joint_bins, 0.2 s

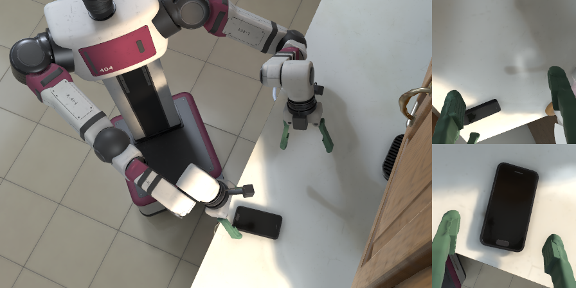R joints 76 -10 35 -159 79 -25, 578 145 44, 27 38 -88, 81 -59 0, 100. L joints 31 54 122 60 -110 1, 491 358 107, 46 -4 -89, 52 82 23, 100. Torso joints 723. Camera 921 53 1355, -38 7 -92, 35 93 -8

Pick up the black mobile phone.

128 128 127 128 128 128 255 128 128 128 128 128 128 255 128
